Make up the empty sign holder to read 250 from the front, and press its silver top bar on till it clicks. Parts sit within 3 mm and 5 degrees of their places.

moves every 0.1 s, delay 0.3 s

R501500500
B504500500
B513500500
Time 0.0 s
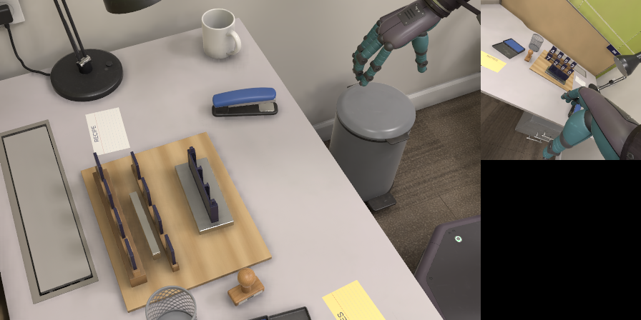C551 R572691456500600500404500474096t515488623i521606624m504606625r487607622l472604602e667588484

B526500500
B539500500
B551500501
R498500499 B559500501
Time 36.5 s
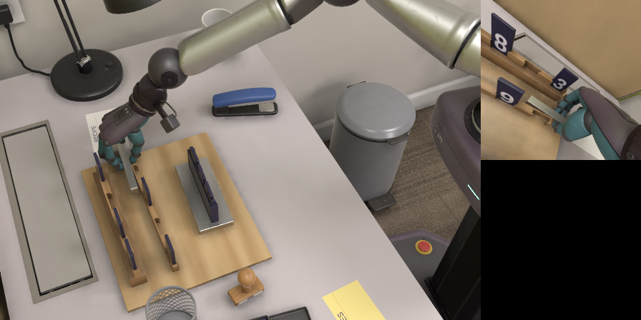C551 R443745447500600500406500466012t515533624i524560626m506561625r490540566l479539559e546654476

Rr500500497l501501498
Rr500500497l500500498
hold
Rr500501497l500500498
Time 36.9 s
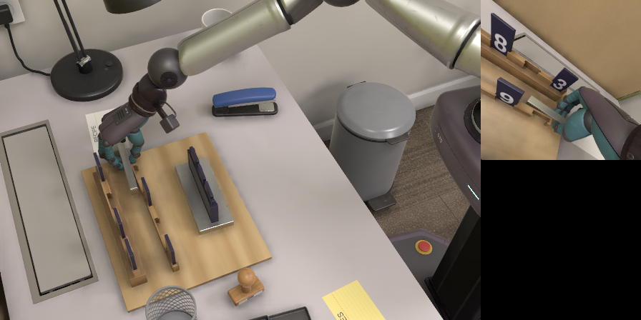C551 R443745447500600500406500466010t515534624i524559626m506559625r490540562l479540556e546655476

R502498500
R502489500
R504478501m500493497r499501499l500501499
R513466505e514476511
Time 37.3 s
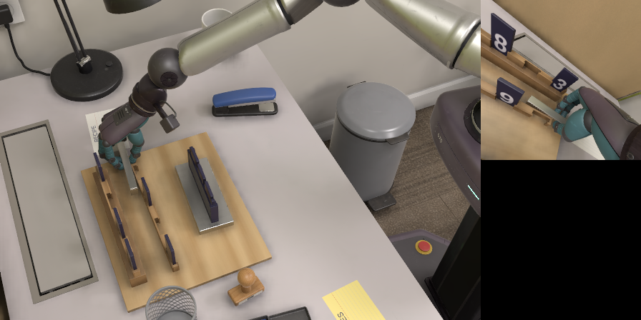C551 R443745447500600500406500466010t515534624i524559626m506559625r490541558l479540552e546655476

R526458510
R542456508t499512496m500495498r500502499l500501499
R551455502
R555457487
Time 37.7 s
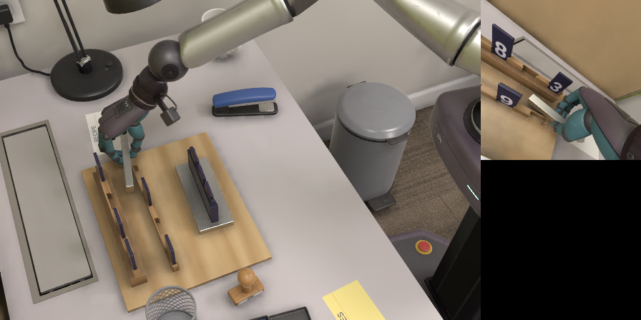C551 R444741447500600500406500467010t517533624i524560626m506558625r490541557l478541551e547651477

R554458473
R554465462
R555473456e521437475
R555485455e515441467
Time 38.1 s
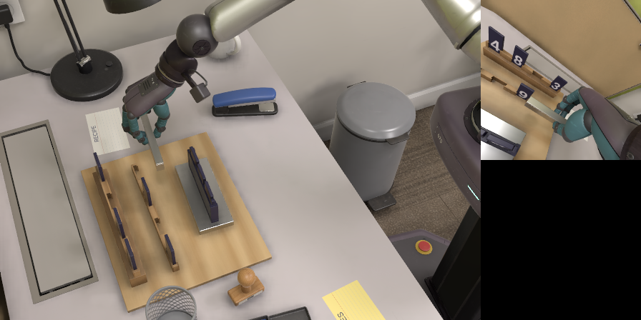C551 R459725448499600500406499466010t515533624i523558626m506558625r490543556l478542551e558635483

R551494458e508447459
R539506468e497462459
R525515480e490478464
R512515490e489491477
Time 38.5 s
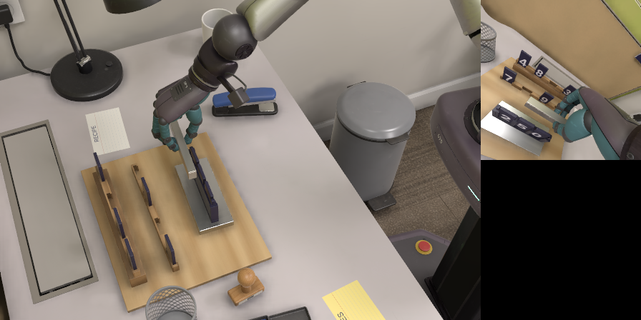C551 R476717435499600500406499467010t515533624i523558626m506558625r490543556l478542551e565614476

R505509496e493498489
R502503499500499500500e497500497
Re499500500
hold
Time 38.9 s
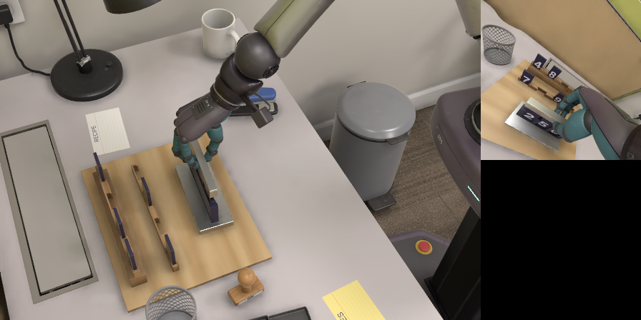C551 R484721428500600500406500466010t515533624i523558626m506558625r490543556l478542551e564604464

hold
hold
R500503499499500499500
R500506498
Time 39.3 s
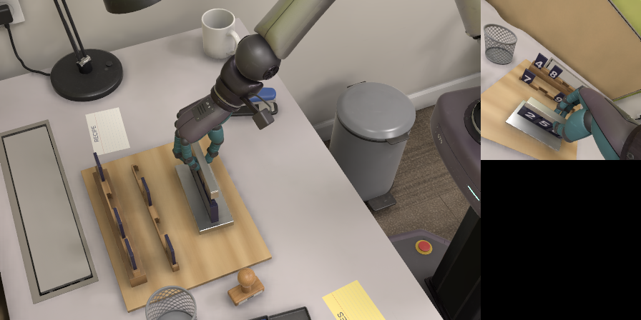C551 R484722428500600500406500466010t515533624i523558626m506558625r490543556l478542551e563604463

R500509499
R500510499
R501510499
R501509499
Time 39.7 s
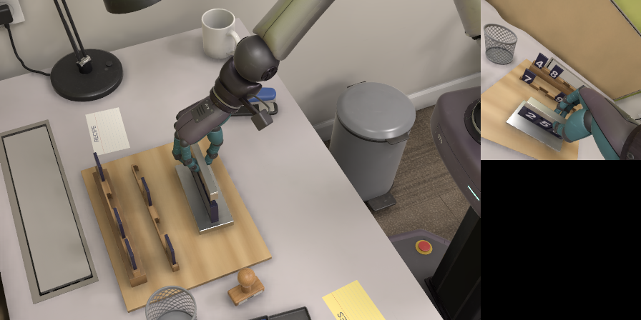C551 R484723428501600499406500466010t515533624i523558626m506558625r490543556l478542551e562605464

R501506500
hold
hold
hold
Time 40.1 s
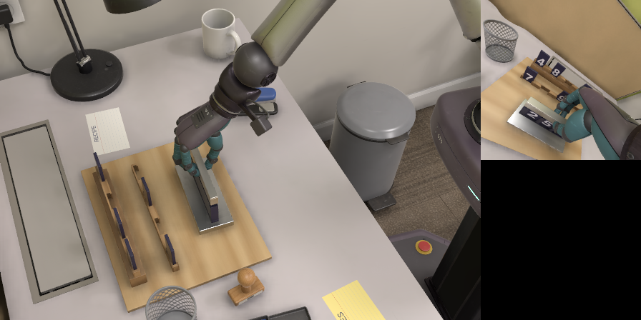C551 R484726428501600499406501466010t515533624i523558626m506558625r490543556l478542551e560606462

hold
R501502500t502525490i498487495m500489495r500499501l501499501
R501505500t505538480i496479490m499482490
R501508500t506543475i495476488m498479488r500500501l500500501
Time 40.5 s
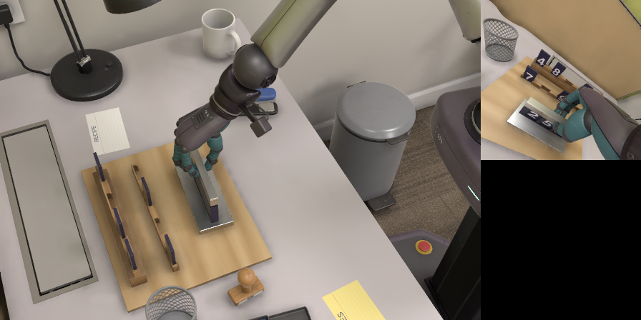C551 R483727428501600499406501466010t515533624i523558626m506558625r490543556l478542551e559606462

R501509499t506543475m498478488r500501500
R501510499r500501499l500501500
R502512499
R502515500i494477489
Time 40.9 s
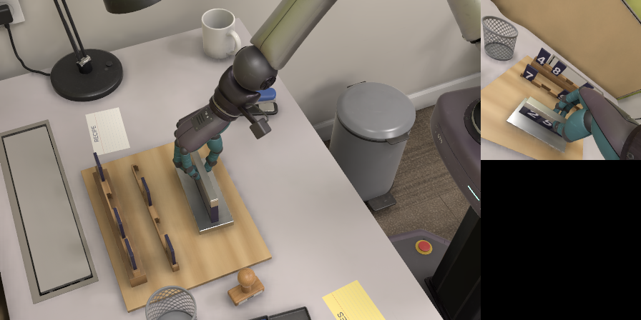C551 R483728428501600499406501466008t515534624i526557625m507558625r490543557l478541552e558606461

R502517500
hold
hold
hold
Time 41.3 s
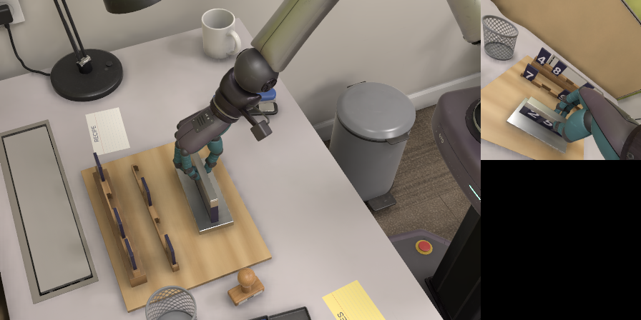C551 R483729428500600499406499466008t514534624i524557625m506557625r490543556l478542551e557606459

hold
R501511500
R501505500
R502501500
R502497500
R502496500
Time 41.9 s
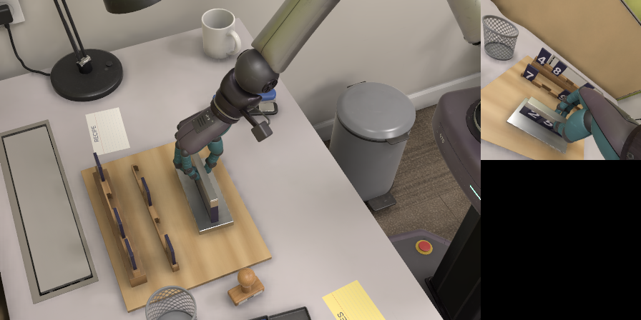C551 R483729428499600499406499466008t514534623i523557625m506557624r490543556l478542551e556606458

Ri496476488m499478487l500500499
R501497500
hold
hold
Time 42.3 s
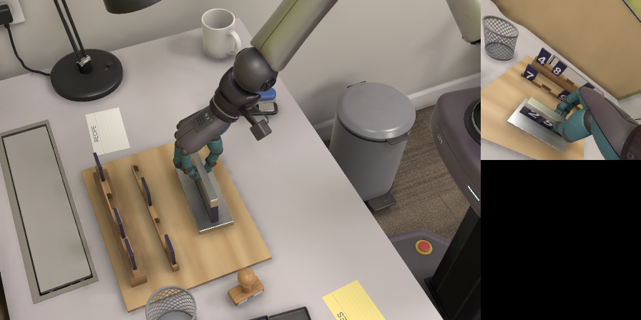C551 R483728428501600499406500466008t514534623i523557625m506557625r490543556l478542551e558606460

hold
R501499500
R501500500t505534484i497481492m499483491
Rt501513496i499494498m500494497
R502500499t499499500i498501500m500501500
Rt499498500i497503500m500503500
Rt499496500i499505500m499505500
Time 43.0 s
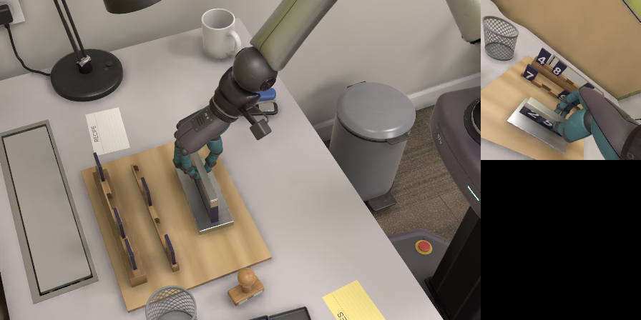C551 R483728428501600499406500466008t514534624i524557625m506557625r490543556l478542550e558606460

Rt500493500i500510500m500509500r500498504l501498503
Rt501495500i499509500r500499503l500499503
Ri500504500m500504500r500498507l501498506
R501498500t501496500i500504500m500505500r500500504l500499503
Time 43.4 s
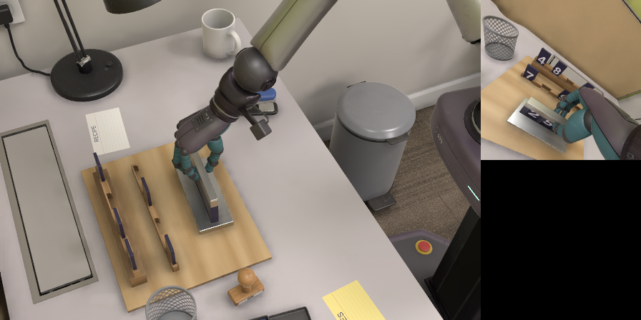C551 R483728428501600499406500466015t514530624i524560626m506561625r490543556l478542550e558606460

R501489500t500488500i500511500m500512500r500500504l501498503
R501477500r500500502l501499503
R505465502r500500502e530495528
R510457503r500500502
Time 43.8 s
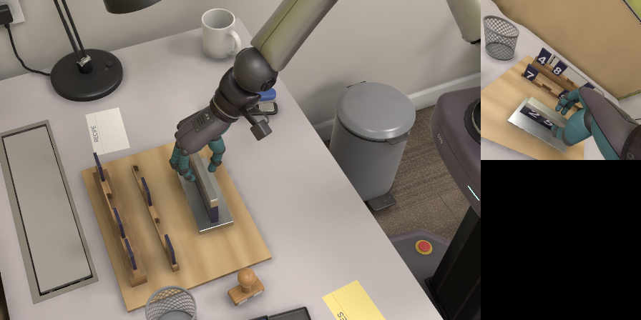C551 R484729428501600499406501466029t515525624i524569626m506569625r490541562l478540556e558606460

R520453507r500499501
R527453509r500499501
R529460510l500500501
R525469508
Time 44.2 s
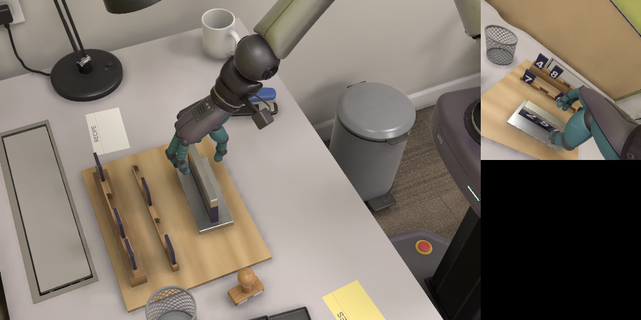C551 R484722428501600499406501466050t515514624i523579626m506580625r490541565l479539559e565605466

R516481505
hold
hold
hold
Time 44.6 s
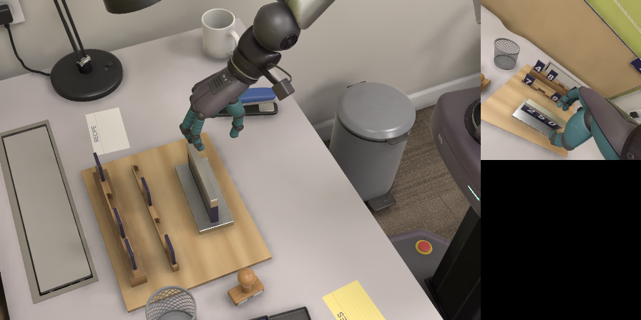C551 R492707431500600499406500466051t515514624i523579626m506580625r490540566l479539560e579600473

hold
hold
hold
hold
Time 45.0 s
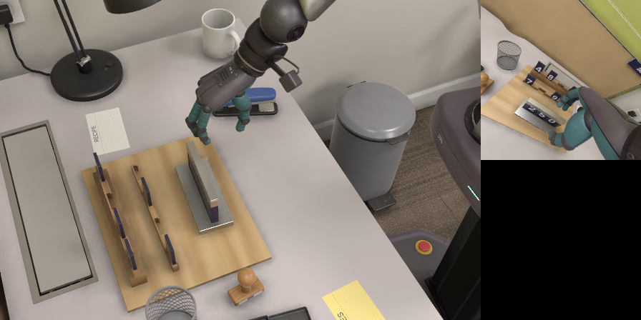C551 R494705432501600499406500466051t515514624i523579626m506580625r490540566l479539560e582599474

hold
hold
hold
hold
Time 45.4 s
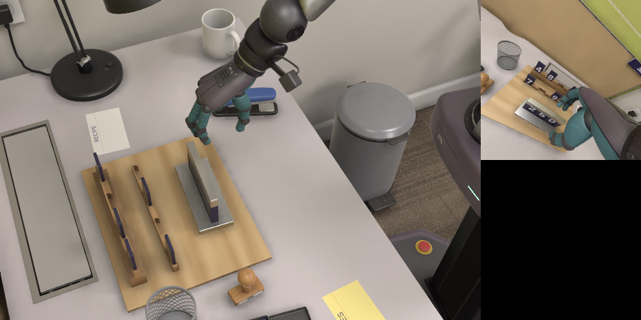C551 R494705432501600499406501466051t515514624i523579626m506580625r490540566l479539560e582599474

hold
hold
hold
hold
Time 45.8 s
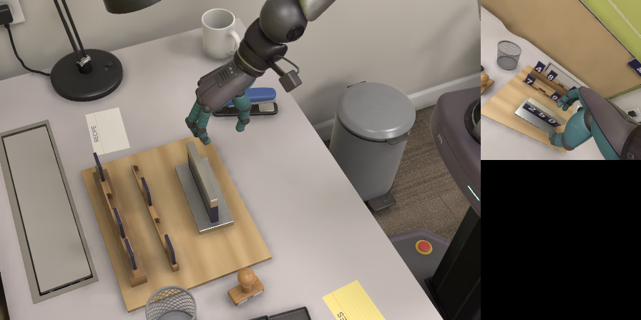C551 R494705432501600499406501466051t515514624i523579626m506580625r490540566l479539560e582599474

done
